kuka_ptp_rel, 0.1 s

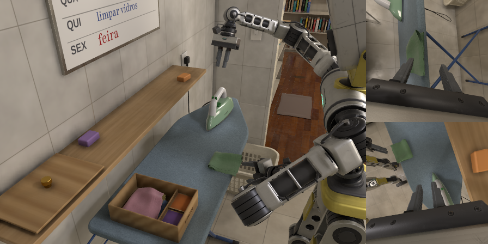R joints 117 55 -99 75 -62 94 -55, 504 -304 1211, 10 34 -94, 98 -21 3, 20. L joints 57 31 -123 128 -29 -72 7, 314 -2 894, 71 -52 -48, -38 29 -88, 60. Torso joints 485. Base. Camera 236 941 1653, 30 -81 -50, -94 -33 -2

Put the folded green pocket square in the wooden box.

L: PTP_REL {A1 -0.37, A2 -0.55, A3 0.12, A4 -1.84, A5 -1.48, A6 0.84, A7 1.36}
